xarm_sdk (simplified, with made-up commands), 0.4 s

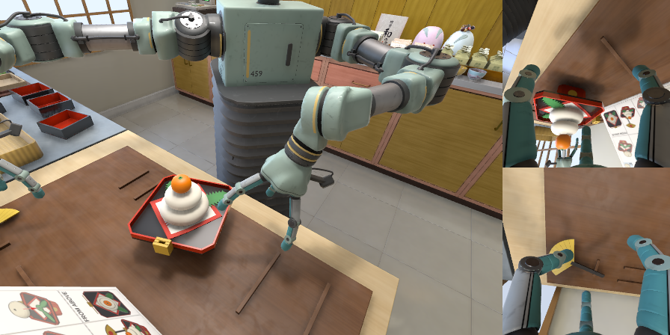R 342 -662 106, 0 0 -100, 92 39 1, 104, tips 0 -31 147, 65 37 147, -64 37 147. L 504 -124 124, -2 -38 -93, 90 40 -19, 142, tips 0 82 146, 71 -41 147, -71 -41 146. Base. Camera 825 -236 515, -75 20 -63, 22 97 5
right.set_servo_cartesian([342.0, -662.0, 106.2, 179.7, -0.2, 113.0])
right.set_gripper_position(622)
right.move_thumb(0.0, -30.9, 146.6)
right.move_index(64.7, 37.5, 146.8)
right.move_middle(-64.4, 37.3, 146.8)
left.set_servo_cartesian([504.4, -124.1, 124.0, -168.5, 19.2, 118.1])
left.set_gripper_position(850)
left.move_thumb(0.0, 81.8, 146.1)
left.move_index(71.4, -40.9, 146.8)
left.move_middle(-70.7, -40.8, 146.4)
base.move(0.0, 0.0, 0.0)

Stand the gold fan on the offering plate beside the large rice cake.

right.set_servo_cartesian([322.7, -739.5, 73.6, 179.8, 0.1, 114.0])
right.set_gripper_position(623)
right.move_thumb(0.0, -31.6, 146.6)
right.move_index(64.6, 37.5, 146.9)
right.move_middle(-63.9, 37.1, 146.8)
left.set_servo_cartesian([504.3, -124.0, 123.7, -168.5, 19.1, 117.9])
left.set_gripper_position(848)
left.move_thumb(0.0, 81.7, 146.1)
left.move_index(71.3, -40.8, 146.9)
left.move_middle(-71.6, -41.4, 146.5)
base.move(-0.1, 0.0, 0.0)
